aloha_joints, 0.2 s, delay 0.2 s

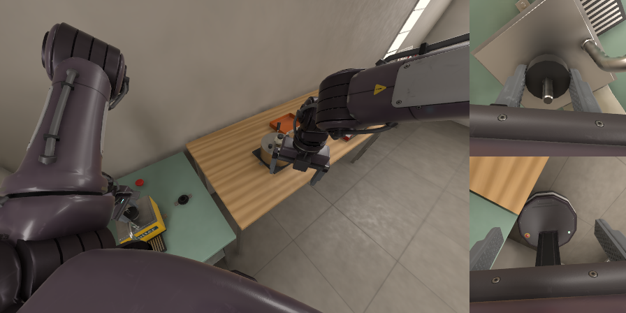R joints 150 3 -142 110 -28 44 -167, 442 -41 378, 0 0 -100, 0 -100 0, 110. L joints 117 24 128 120 37 1 60, 218 497 156, 0 -1 -100, -96 -26 0, 49. Torso joints 856. Base. Camera 129 29 765, 62 23 -75, 34 -94 0
[2.049, 0.411, 2.226, 2.094, 0.640, 0.023, 1.049, 0.44, 2.621, 0.047, -2.478, 1.912, -0.490, 0.765, -2.916, 1.00, 0.856, 0.000, 0.000, 0.000]

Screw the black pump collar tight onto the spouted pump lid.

[1.903, 0.317, 2.167, 2.076, 0.819, -0.025, 0.191, 0.42, 2.622, 0.047, -2.477, 1.912, -0.490, 0.766, -2.915, 1.00, 0.856, 0.000, 0.000, 0.000]
